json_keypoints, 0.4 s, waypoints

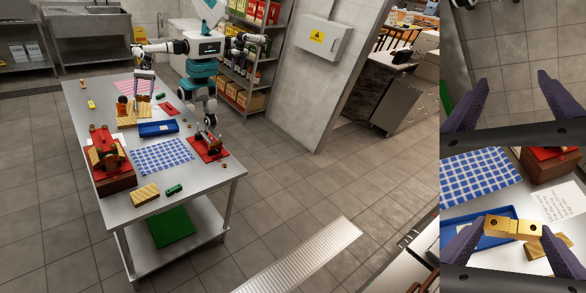R 438 -666 224, 57 -37 -74, -56 -83 -2, 88. L 372 125 266, 0 0 -100, -1 100 0, 80. Base. Camera 1843 -1065 1005, -62 47 -63, 54 84 10
{"right": {"points": [369.9, -621.9, 312.8, 468.2, -621.0, 225.4, 408.1, -710.5, 223.4]}, "left": {"points": [372.9, 124.7, 385.8, 372.0, 174.8, 265.8, 372.8, 74.5, 265.8]}, "base": [0.0, 0.0, 0.000]}

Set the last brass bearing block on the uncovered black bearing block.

{"right": {"points": [478.8, -537.2, 319.7, 573.9, -519.3, 233.5, 539.0, -610.6, 231.4]}, "left": {"points": [372.5, 125.4, 385.8, 371.6, 175.3, 265.7, 372.4, 75.0, 265.9]}}
